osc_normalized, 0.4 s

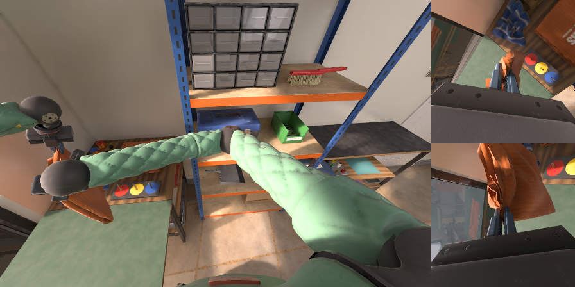R 501 436 429, 37 67 -65, 29 -75 -60, 6. L 693 528 431, 11 40 -91, 34 -88 -34, 8. Base. Head -12 43. Camera 147 -9 878, 71 -15 -69, -20 -98 1

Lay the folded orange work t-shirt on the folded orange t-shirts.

[0.001, 0.003, -0.001, 0.000, 0.000, 0.000, 0.92, 0.001, 0.003, -0.002, 0.000, 0.000, 0.000, 0.93, 0.017, 0.008, -0.045, 0.000, 0.000]
